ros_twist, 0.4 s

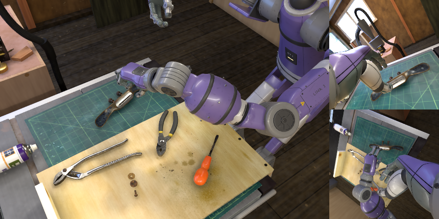R 499 -133 1182, 31 90 -32, 22 -40 -89, 21, tips 15 29 124, 24 65 125, 6 65 125, -10 41 65. L 616 -144 973, 13 -36 -93, -31 87 -38, 47, tips 15 -16 125, 24 -77 125, 6 -78 125, -10 -40 66. Camera 892 459 1618, -37 -55 -75, -84 55 1

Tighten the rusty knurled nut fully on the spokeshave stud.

right_twist: {linear: {x: 0.000, y: 0.000, z: 0.000}, angular: {x: 0.00, y: 0.00, z: 0.00}}
right_gripper: {position: 0.021}
right_thumb: {thumb_x: 0.000, thumb_y: 0.000, thumb_z: 0.000}
right_index: {index_x: 0.000, index_y: 0.000, index_z: 0.000}
right_middle: {middle_x: 0.000, middle_y: 0.000, middle_z: 0.000}
right_ring: {ring_x: 0.000, ring_y: 0.000, ring_z: 0.000}
left_twist: {linear: {x: -0.041, y: 0.111, z: 0.061}, angular: {x: 0.00, y: 0.00, z: 0.00}}
left_gripper: {position: 0.047}
left_thumb: {thumb_x: 0.000, thumb_y: 0.000, thumb_z: 0.000}
left_index: {index_x: 0.000, index_y: 0.000, index_z: 0.000}
left_middle: {middle_x: 0.000, middle_y: 0.000, middle_z: 0.000}
left_ring: {ring_x: 0.000, ring_y: 0.000, ring_z: 0.000}
